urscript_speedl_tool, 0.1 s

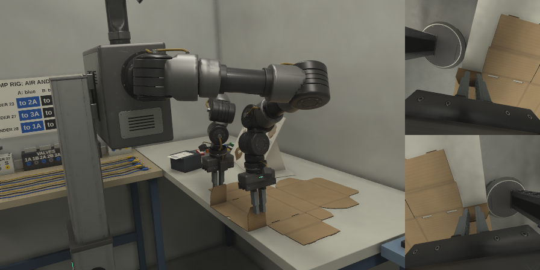R 145 472 1056, 3 100 -9, -88 -1 -47, 14. L 25 471 1282, -6 100 7, 89 2 46, 14. Base. Camera 540, -1 21 98, 100 7 0

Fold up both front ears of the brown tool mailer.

speedl(in_tool([-0.123, 0.004, 0.096, 0.02, -0.22, 0.00]), a=5) # right
rq_move(222) # right
speedl(in_tool([-0.123, 0.000, 0.097, -0.02, -0.20, 0.02]), a=5) # left
rq_move(223) # left
set_base([0.000, 0.000, 0.00])
